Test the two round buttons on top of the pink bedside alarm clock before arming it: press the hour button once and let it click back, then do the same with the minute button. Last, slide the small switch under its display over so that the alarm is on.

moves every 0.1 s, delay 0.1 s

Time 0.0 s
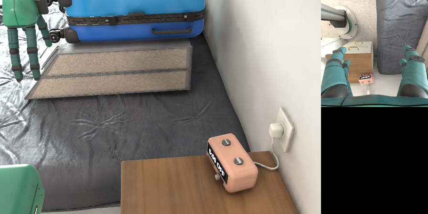C538 R426602422500600500492500600126t518426647i518574647m482574647r482426647e427499358

hold
Rt500508503i500496502m500496502r500504502
Rt500537510i500481507m500481507r500519507
Rt500568507i500458510m500458510r500542510
Rt500589489i500447507m500447507r500553507
Rt500575476i500453502m500453502r500547502
Rt500543479
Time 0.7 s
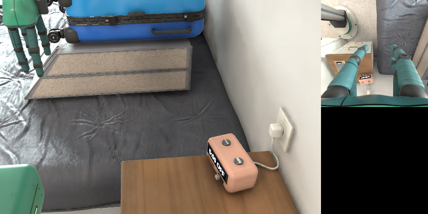C538 R426602422500600500492500600003t518510650i518529657m482529657r482471657e427499358

Rt500519488i500491499m500491499r500509499
Rt499511491i500485498m500498499r500502499
Rt494504496i500471489m500496491r500504491
Rt488490501i500476473m500494475r500506475
Rt485480501i500481458m500501459r500499459
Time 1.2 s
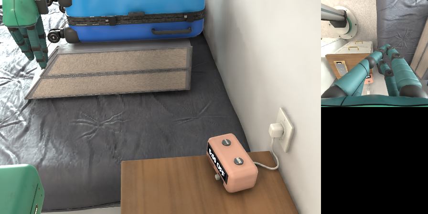C538 R426602422500600500492500600000t515520645i518526655m482507651r482493651e427499358

Rt488480501i500488460m500504464r500496464
Rt495487500i500499477m500503479r500497479
Rt497495500i500504491m500502494r500498494
Ri500502495m500502496r500498496
Ri500500496
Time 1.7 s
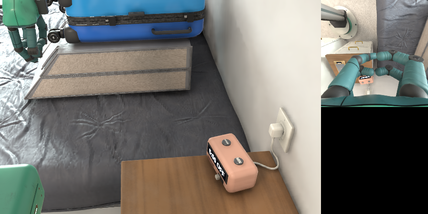C538 R426602422500600500492500600000t500498646i518513611m482510611r482490611e427499358

R506502499500500499500t500498502
R516505498500499498500t500500501
R528508497501499497500t500501500
R538511496501498495500t500502500i500499499
R544514496501498494500
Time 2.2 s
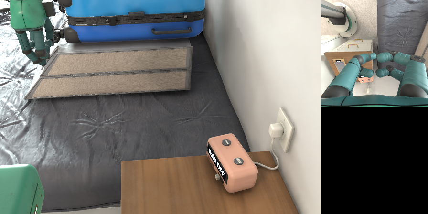C538 R436605421504600501491499600000t500499647i518512609m482511608r482489608e431500358

R548516495501498492500
R550517495502498491500
R550516495502497491500
R551517495502497490500
R550518495502497489500
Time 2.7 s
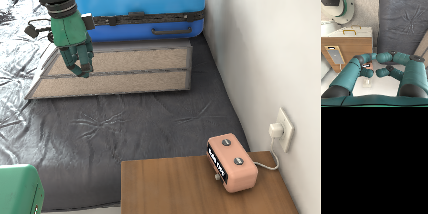C538 R459612419517599503487499599000t500500647i518511608m482511608r482489608e441502360

R549519495502496489500
R548519495502496489500
R549520495502497489500
R549521495503497489500
R549522496503497489500
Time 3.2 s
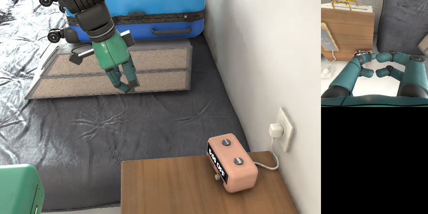C538 R485622416534594508481499598000t500500647i518511608m482511608r482489608e451508363

R548523497502497489500
R548524497502497489500
R548525496502497490500
R547525496502497490500
R547526497502497491500
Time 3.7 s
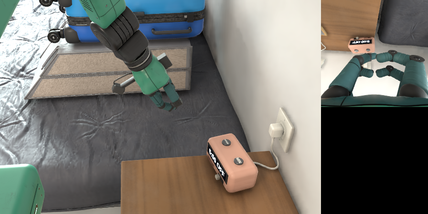C538 R512635413550585514475500597000t500500647i518511608m482511608r482489608e463519367

R546527498502497492500
R546529498502498492500
R542528499502498494500
R536525500
R528519500501500498500
